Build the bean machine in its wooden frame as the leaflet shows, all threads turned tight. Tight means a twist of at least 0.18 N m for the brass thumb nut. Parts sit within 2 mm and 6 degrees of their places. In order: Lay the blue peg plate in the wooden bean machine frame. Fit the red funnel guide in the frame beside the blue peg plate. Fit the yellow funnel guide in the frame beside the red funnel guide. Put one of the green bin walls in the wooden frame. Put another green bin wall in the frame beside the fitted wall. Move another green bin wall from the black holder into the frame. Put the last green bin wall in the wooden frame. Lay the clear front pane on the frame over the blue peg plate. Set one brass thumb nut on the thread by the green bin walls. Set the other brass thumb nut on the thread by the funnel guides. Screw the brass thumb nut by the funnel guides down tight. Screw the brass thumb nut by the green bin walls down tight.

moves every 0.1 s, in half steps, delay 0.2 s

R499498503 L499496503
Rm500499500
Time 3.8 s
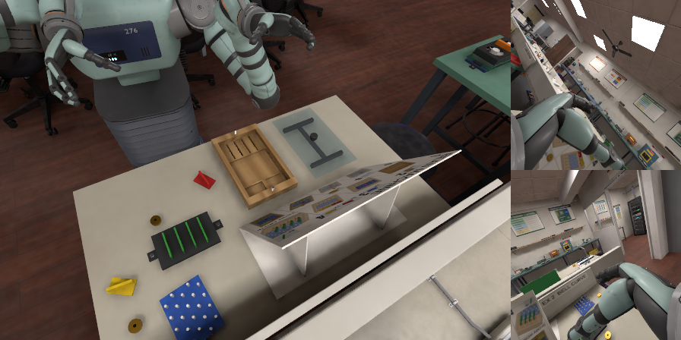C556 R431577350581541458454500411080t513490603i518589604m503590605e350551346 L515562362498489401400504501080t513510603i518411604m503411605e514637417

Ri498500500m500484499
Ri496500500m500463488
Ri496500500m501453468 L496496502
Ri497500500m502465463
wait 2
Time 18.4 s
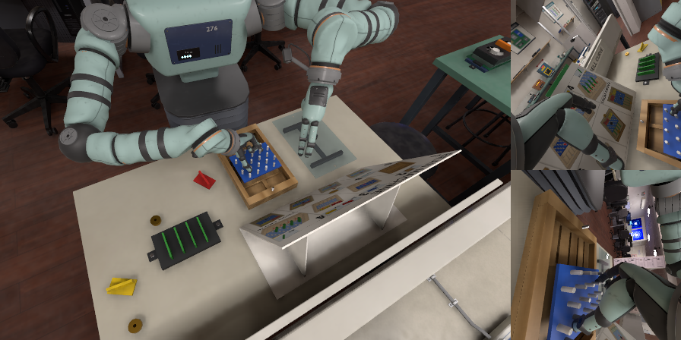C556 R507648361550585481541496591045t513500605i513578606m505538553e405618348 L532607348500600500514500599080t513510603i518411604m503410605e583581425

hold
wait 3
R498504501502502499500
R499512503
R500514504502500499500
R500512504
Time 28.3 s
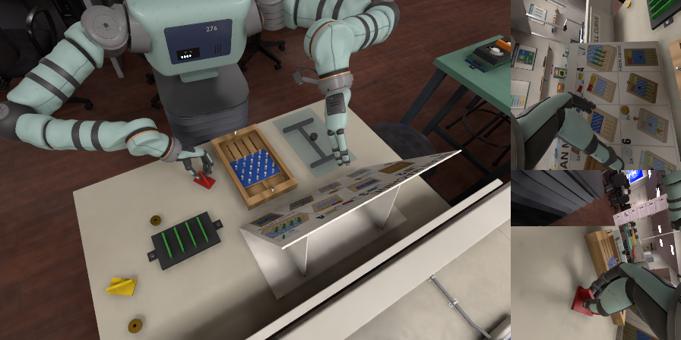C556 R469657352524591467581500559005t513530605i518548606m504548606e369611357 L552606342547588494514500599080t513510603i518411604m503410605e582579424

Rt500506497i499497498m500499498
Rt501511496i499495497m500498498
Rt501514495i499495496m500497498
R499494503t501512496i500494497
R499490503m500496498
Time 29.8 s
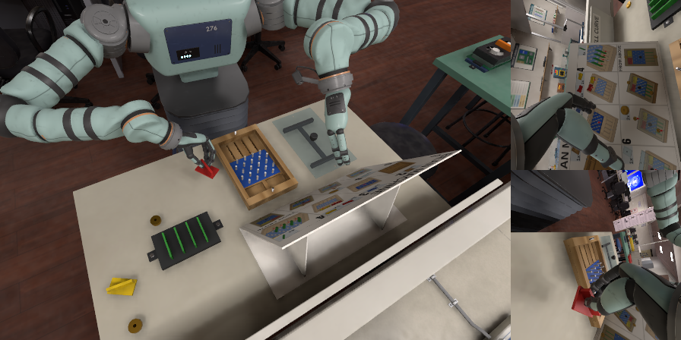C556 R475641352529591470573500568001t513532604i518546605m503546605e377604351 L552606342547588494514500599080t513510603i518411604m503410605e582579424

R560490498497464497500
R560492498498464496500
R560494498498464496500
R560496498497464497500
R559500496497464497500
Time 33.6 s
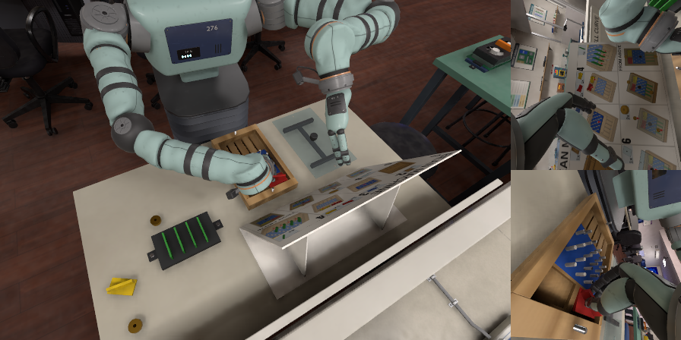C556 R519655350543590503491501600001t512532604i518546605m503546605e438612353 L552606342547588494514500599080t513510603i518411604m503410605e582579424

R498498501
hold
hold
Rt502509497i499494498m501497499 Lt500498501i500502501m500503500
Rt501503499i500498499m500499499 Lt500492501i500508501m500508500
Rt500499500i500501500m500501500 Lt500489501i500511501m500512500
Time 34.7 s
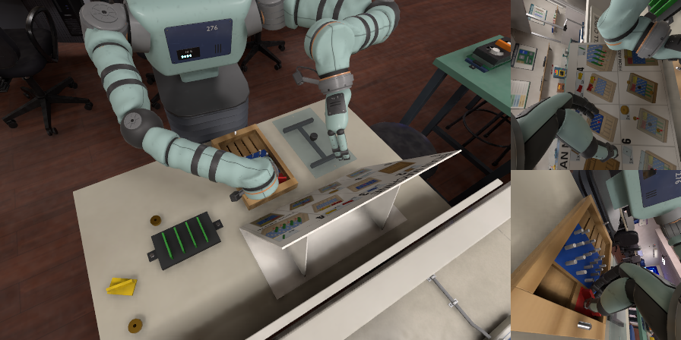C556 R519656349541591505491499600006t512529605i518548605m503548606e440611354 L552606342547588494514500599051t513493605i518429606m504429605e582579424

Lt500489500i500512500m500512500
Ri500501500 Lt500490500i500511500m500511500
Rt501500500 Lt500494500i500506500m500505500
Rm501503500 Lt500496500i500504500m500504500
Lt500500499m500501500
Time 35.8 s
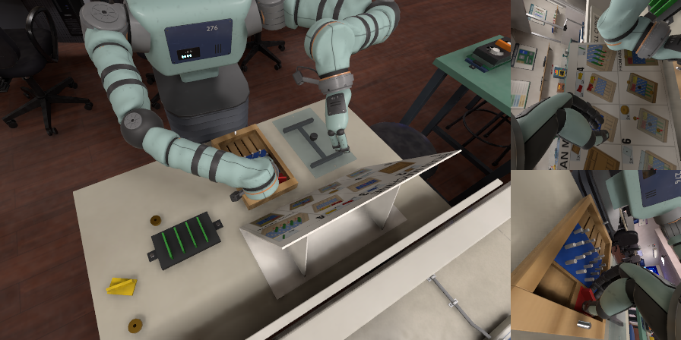C556 R520655349541591505491499600014t513526605i518553605m504552605e441611354 L552606342547588494514500599005t513469603i518453604m504450604e582579424

R497490503m500504502 Lt499505502
R496482502m500503501
R496470502m500500499
R494460501500502500500m500498499
R483452492500510500500
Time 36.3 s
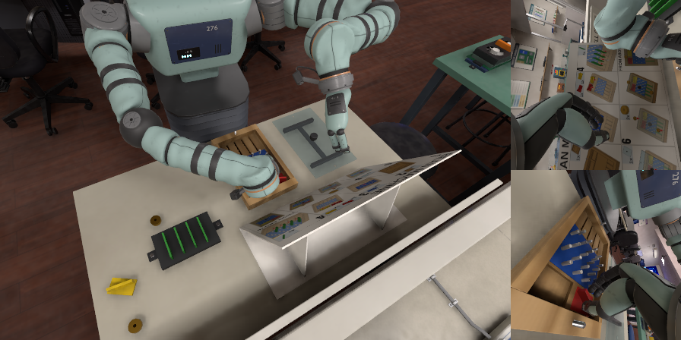C556 R519651350541591505491499600016t513526605i518553605m504555606e440609353 L552606342547588494514500599013t512474605i518448605m504448605e582579424

R473448483500522500500m500498500
R458460473500538500500
R447476464500548500500e411496476
R444484461500552500500
R443488459500554500500
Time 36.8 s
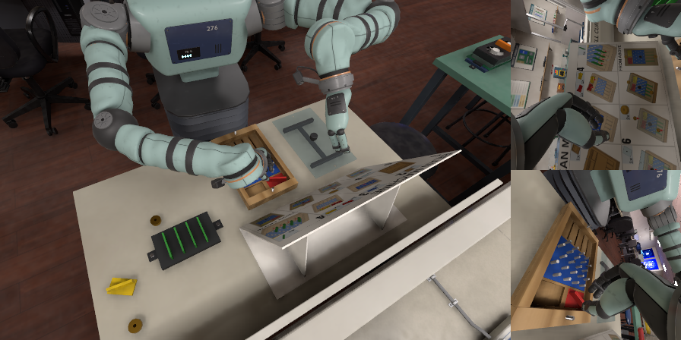C556 R510641341540591491524500597015t513526605i518553605m504553606e424606347 L552606342547588494514500599013t512474605i518448605m504448605e582579424

R443488459500556500500
R443488459500554500500
R443488459500554500500
R445488459500554500500
R445490459500554500500
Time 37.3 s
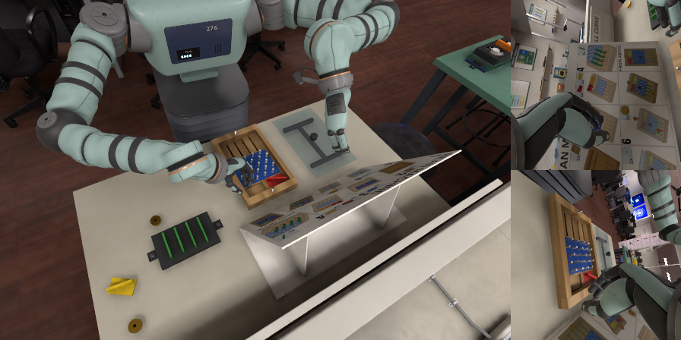C556 R495639330531591473566500575014t513526605i518553605m504553606e400604345 L552606342547588494514500599013t512474605i518448605m504448605e582579424

R445492459500554500500
R445494459500554500500e450472511
R445494459498554501500e458472509
R447494458498554501500
R447498458500554500500
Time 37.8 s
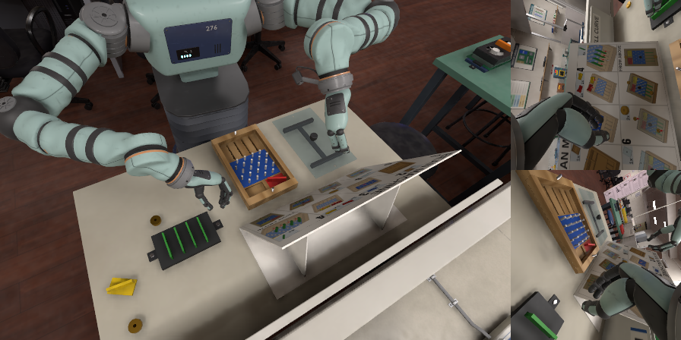C556 R480637317513591461595500531014t513526605i518553605m504553606e384597348 L552606342547588494514500599013t512474605i518448605m504448605e582579424

R447500458500556500500
R447500458500556500500
R447500458500554500500
R446504456500554500500
R446506456500556500500
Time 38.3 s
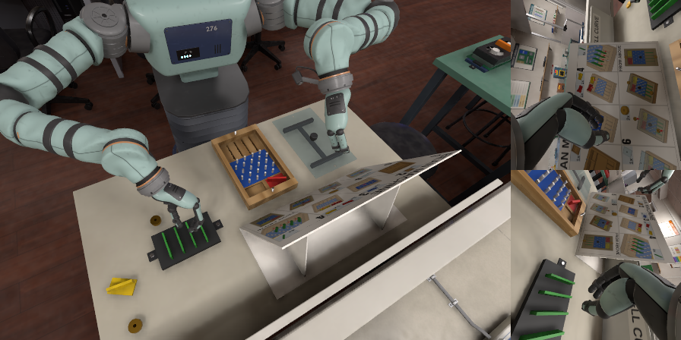C556 R463638303490591461597500474014t513526605i518553605m504553606e376593350 L552606342547588494514500599013t512474605i518448605m504448605e582579424

R446506456500556500500
R446506456501556502500
R446506456499554503500
R446506456498554501500
R446508456500556500500
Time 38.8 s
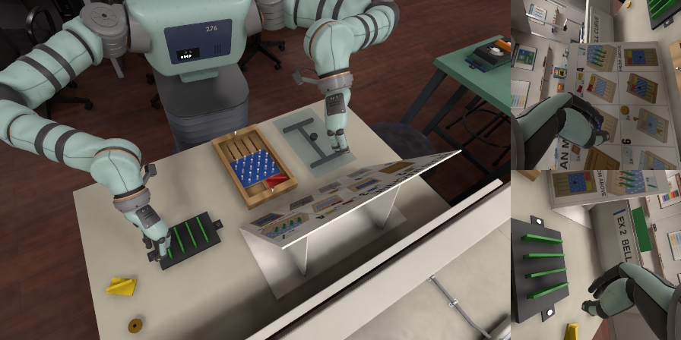C556 R447641290471591471570500429014t513526605i518553605m504553606e376594350 L552606342547588494514500599013t512474605i518448605m504448605e582579424

R451512458500556500500
R458516464500552500500
R473524477500532500500
R484528489
R492522497
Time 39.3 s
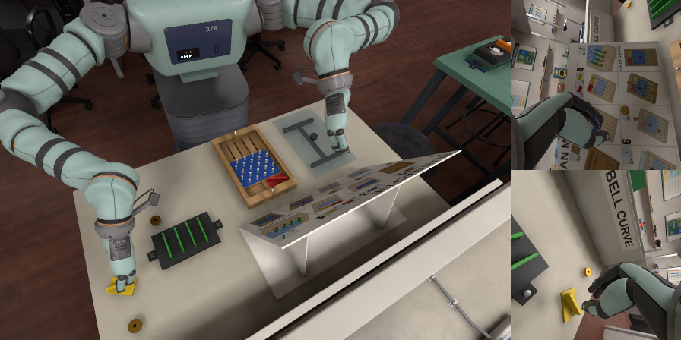C556 R436647280462592486535500406014t513526605i518553605m504553606e381596348 L552606342547588494514500599013t512474605i518448605m504448605e582579424

R496514502
hold
R502498504
hold
hold
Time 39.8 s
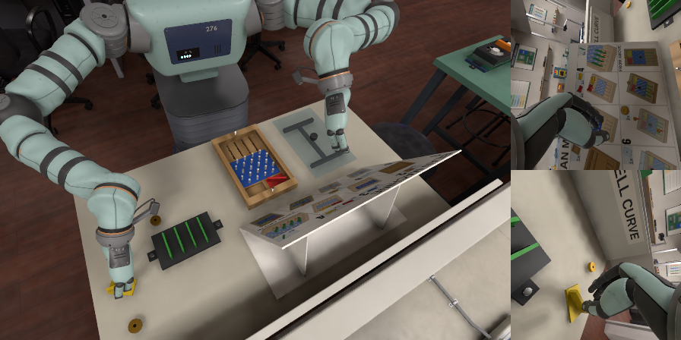C556 R435650280462591486536500407014t513526605i518553605m504553606e381598349 L552606342547588494514500599013t512474605i518448605m504448605e582579424

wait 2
R501508502
R503518503498498501500
R503520503
R501520502e510506498
R499516503
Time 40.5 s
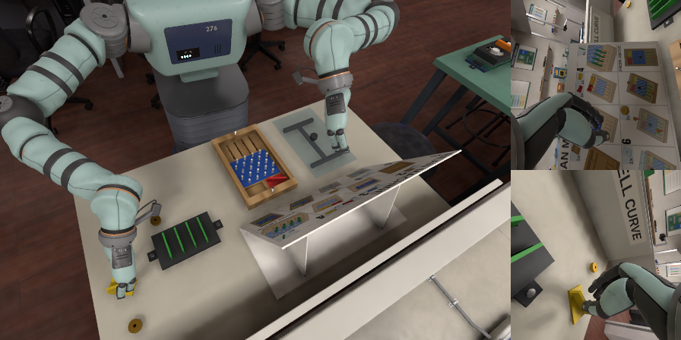C556 R436653280462591485537500407014t513526605i518553605m504553606e382600349 L552606342547588494514500599013t512474605i518448605m504448605e582579424

R499508503
R499504503
R499500503
hold
hold
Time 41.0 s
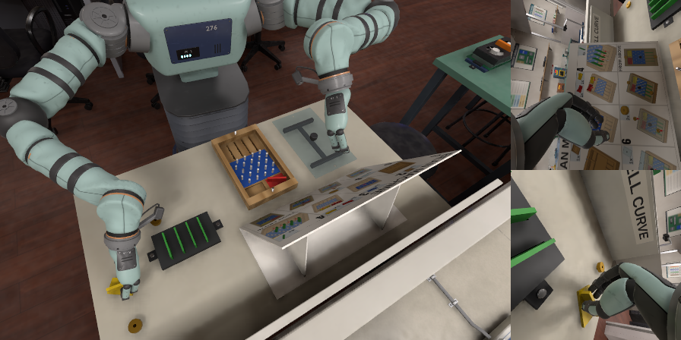C556 R436657280462591485536500407014t513526605i518553605m504553606e382601349 L552606342547588494514500599013t512474605i518448605m504448605e582579424

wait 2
Rt500506500i500495500m500495500
hold
Rt500506500i500494500m500494500
Rt500506500i500494500m500494500
Ri500494500m500494500
Rt500504499i500498499m500499499
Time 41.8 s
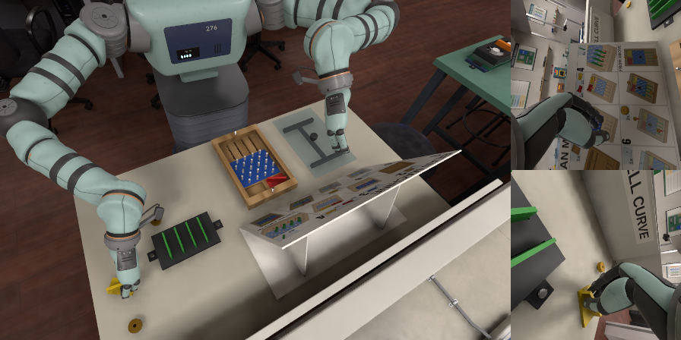C556 R436657280462591485536500407003t513531605i518547606m504547606e382601349 L552606342547588494514500599013t512474605i518448605m504448605e582579424

Rt501509497i499496498m500498498
Rt501513494i499494496m500497497
Rt501513495i499493497
R501492502
R501486502t501511496
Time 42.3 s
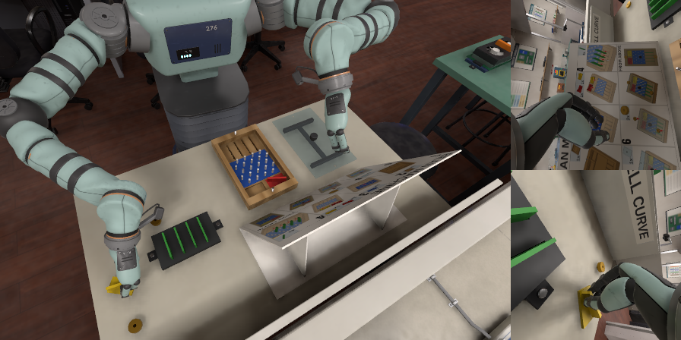C556 R436657280462591485536500407001t513532605i517547605m504546606e382601349 L552606342547588494514500599013t512474605i518448605m504448605e582579424

R499480503i500492497
R499474503
R499468503
R506454508
R519434518501496502500
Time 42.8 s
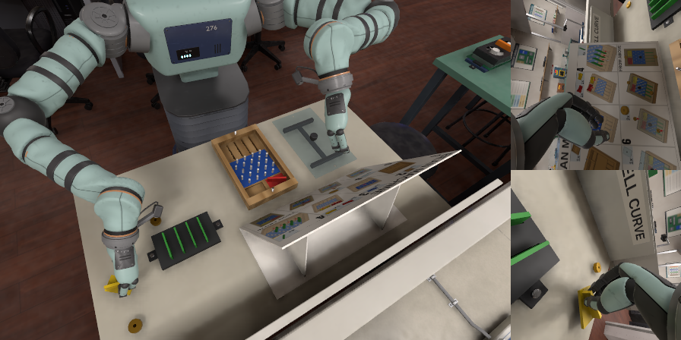C556 R436652280462591485536499407001t513533605i518547605m503546605e382598349 L552606342547588494514500599013t512474605i518448605m504448605e582579424

R539436535501492502500
R561456556499486503500
R575474568499482503500
R579482570499482503500
R579484570499482503500e540494487
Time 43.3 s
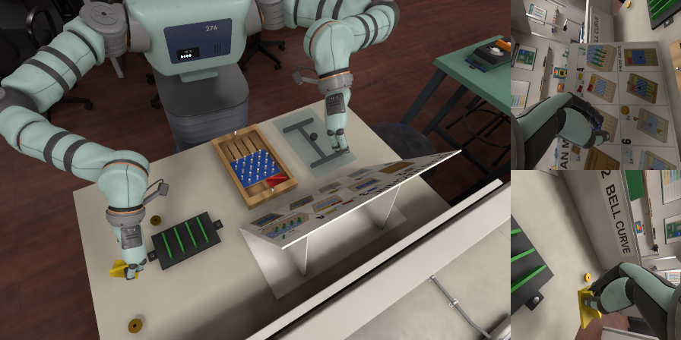C556 R446639289462591481544500410001t513533605i518547605m503546605e384593347 L552606342547588494514500599013t512474605i518448605m504448605e582579424

R579486570501482502500
R579488570501482502500
R579492572498482501500
R579496572497482499500
R579498570497482499500
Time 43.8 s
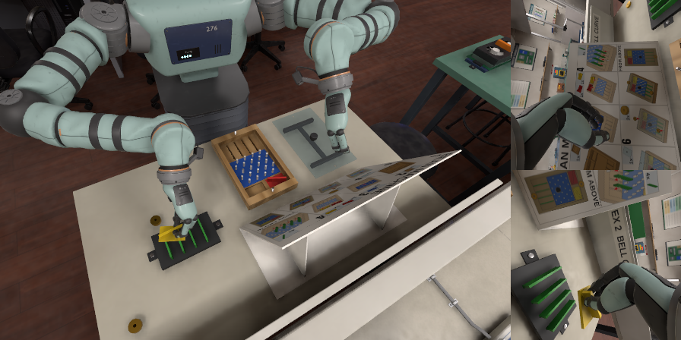C556 R469636309464590473559500419001t513533605i518547605m503546605e397593344 L552606342547588494514500599013t512474605i518448605m504448605e582579424

R577502571497482499500
R577506571495482498500
R579510570495482498500
R577512571497482497500
R574514570497482497500
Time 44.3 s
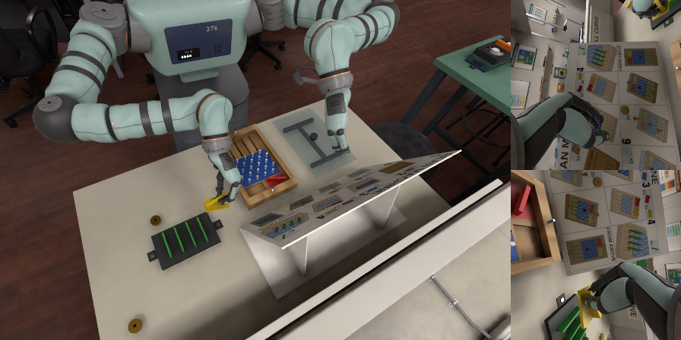C556 R491638328470588464572496431001t513533605i518547605m503546605e416595344 L552606342547588494514500599013t512474605i518448605m504448605e582579424

R573520568495482498500e571518517
R559526555495486498500e556518517
R531530532499492498500
R510528513
R499520503
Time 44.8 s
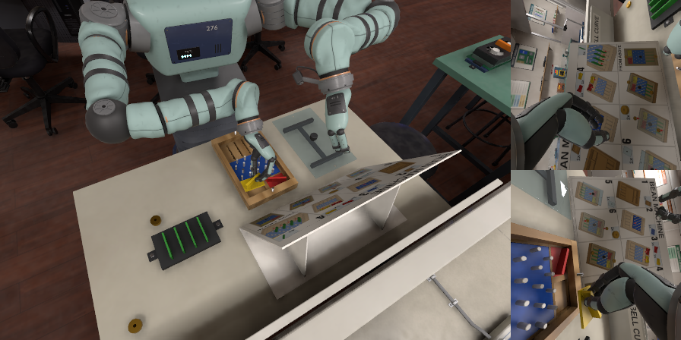C556 R510644345477587457582493443001t513533605i518547605m503546605e432600348 L552606342547588494514500599013t512474605i518448605m504448605e582579424

R496510502499500498500
hold
hold
hold
hold
